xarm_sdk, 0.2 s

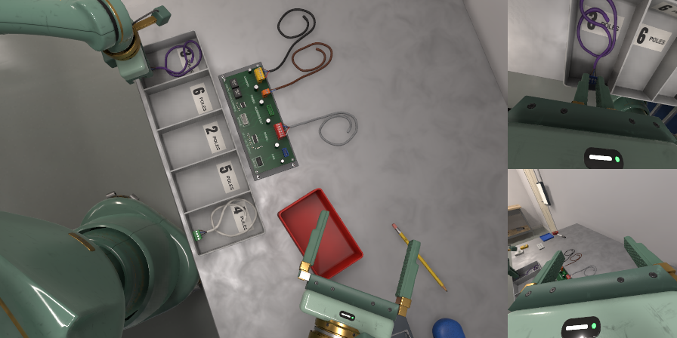R 466 -379 321, 95 28 -14, 29 -95 13, 110. L 512 115 47, 4 -5 -100, -57 -82 1, 14. Camera 397 -238 870, 9 6 -99, 59 -81 1
right.set_servo_cartesian([466.4, -379.5, 321.1, 137.0, -78.6, 59.7])
right.set_gripper_position(850)
left.set_servo_cartesian([512.3, 115.1, 46.7, 179.2, -3.6, -34.4])
left.set_gripper_position(110)

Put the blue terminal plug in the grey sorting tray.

right.set_servo_cartesian([466.4, -379.5, 321.1, 136.8, -78.6, 59.9])
left.set_servo_cartesian([512.7, 115.0, 34.2, 179.2, -3.8, -34.4])
left.set_gripper_position(2)
